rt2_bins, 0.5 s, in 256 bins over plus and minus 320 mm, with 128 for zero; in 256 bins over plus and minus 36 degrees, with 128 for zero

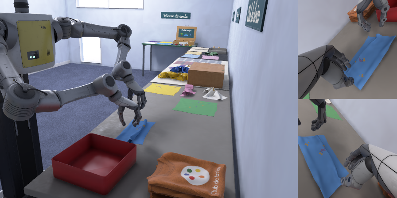R 623 -1 96, 1 1 -100, 84 54 1, 32, tips 15 26 134, 25 74 135, 6 74 135, -11 73 131. L 573 204 97, 1 -1 -100, -94 33 -1, 29, tips 15 -28 134, 24 -74 136, 6 -74 135, -11 -73 131. Base. Camera 1042 -972 586, -30 90 -33, 95 32 3

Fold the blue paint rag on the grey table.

0 114 123 119 130 126 67 204 128 129 128 128 128 128 128 128 128 128 128 128 123 131 119 128 124 178 191 128 128 128 128 129 128 128 129 128 128 128 128 128 128 128
